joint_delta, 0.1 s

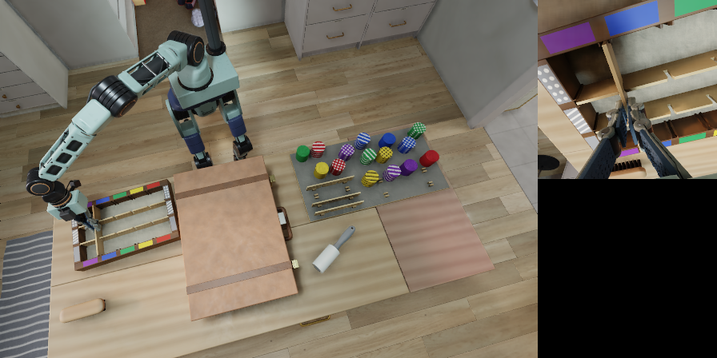R joints 46 66 -35 59 55 60 -81, 421 -586 66, 31 -4 -95, 13 99 0, 4. Torso joints 425. Base. Camera 918 -81 1116, -34 16 -93, 43 90 -1

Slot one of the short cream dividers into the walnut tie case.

R501514501498508490495496 B500500500
